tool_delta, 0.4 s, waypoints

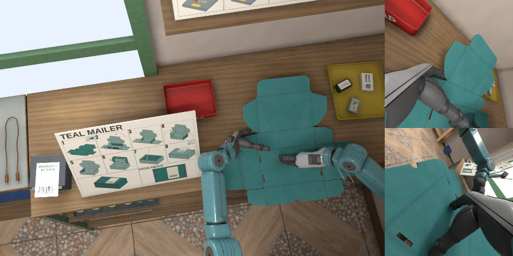R 367 1382 334, -6 94 34, -100 -4 -8, 96, tips 15 -15 122, 20 106 124, 4 107 126. L 230 1333 388, 98 16 7, 16 -67 -72, 96, tips 15 12 123, 21 -106 124, 4 -107 126. Base. Camera 2196, 0 95 31, 100 0 0

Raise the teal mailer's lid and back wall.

R505499510500501499495t502510503i504501500m500500500 L496533504504496541500t500500500i502503501m500500500 B500500500
